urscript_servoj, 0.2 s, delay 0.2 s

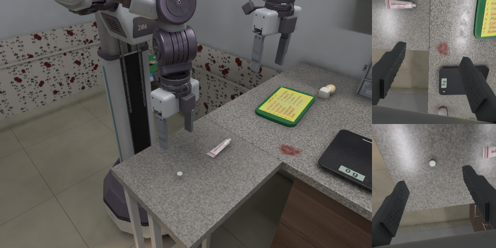R joints 113 37 -120 110 -69 12 -24, 485 -224 132, 0 0 -100, -8 100 0, 78. L joints 124 5 -118 81 -71 37 152, 545 43 258, 0 1 -100, 21 98 1, 76. Torso joints 682. Camera 866 -550 536, -59 55 -59, 68 73 0
servoj([1.9706, 0.6392, -2.0883, 1.9140, -1.2085, 0.2084, -0.4199]) # right
rq_move(63) # right
servoj([2.1595, 0.0882, -2.0606, 1.4215, -1.2435, 0.6390, 2.6525]) # left
rq_move(68) # left
set_torso([0.682])

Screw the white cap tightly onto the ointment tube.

servoj([1.8821, 0.6132, -2.1098, 1.8338, -1.1623, 0.1492, -0.4612]) # right
rq_move(176) # right
servoj([2.0793, 0.0025, -2.0882, 1.5794, -1.0462, 0.5032, 2.2938]) # left
rq_move(176) # left
set_torso([0.681])
